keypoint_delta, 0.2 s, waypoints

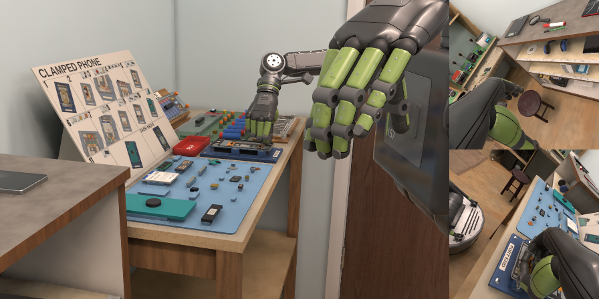R 116 359 1227, 1 100 -1, -31 0 -95, 0, tips 18 40 107, 19 52 108, 6 43 74, -10 40 66, -21 39 59. L 128 110 428, 0 100 -1, 81 1 59, 96, tips 15 12 123, 21 -106 124, 4 -106 125, -13 -107 122, -28 -104 102. Base. Camera 388, 0 29 96, 100 -1 0

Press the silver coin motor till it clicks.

R500504500500500500500500500t500502498i500497498m500500495r500500496l500501496 L499501500501499499501499500 B500500500
